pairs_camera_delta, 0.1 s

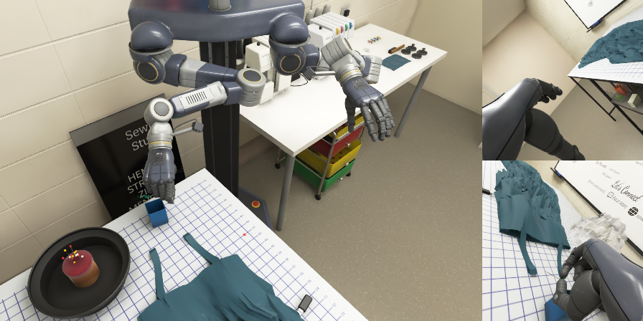R -183 107 859, 6 90 44, 8 44 -90, 0, tips 18 35 106, 19 53 107, 7 46 63, -10 42 56, -22 42 51. L 317 -74 846, 22 93 30, -22 -25 94, 96, tips 15 12 123, 21 -106 124, 4 -106 125, -13 -107 122, -28 -104 102. Camera 777, 1 -71 -71

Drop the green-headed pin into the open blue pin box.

R: position x=-34 y=+2 z=+0 rotation rx=-2.8 ry=+6.8 rz=+4.5 grip=+1 thumb thumb_x=+1 thumb_y=+5 thumb_z=-3 index index_x=+0 index_y=-3 index_z=-2 middle middle_x=+0 middle_y=+0 middle_z=+0 ring ring_x=+0 ring_y=+0 ring_z=+0 little little_x=+1 little_y=+0 little_z=+0 | L: position x=+0 y=+0 z=+0
